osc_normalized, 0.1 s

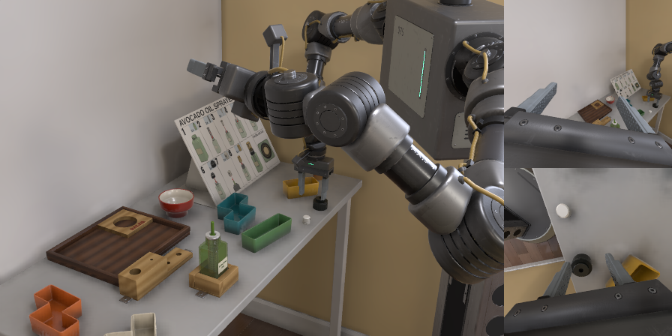R 211 -459 805, 0 0 -100, 81 -59 0, 63. L 537 247 1375, 35 -93 -7, -86 -29 -41, 110. Camera 624 1218 1646, -12 -91 -40, -99 13 1

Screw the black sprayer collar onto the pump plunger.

[-0.014, 0.002, -0.059, 0.000, 0.000, 0.000, -0.07, 0.000, 0.000, 0.000, 0.000, 0.000, 0.000, -1.00]
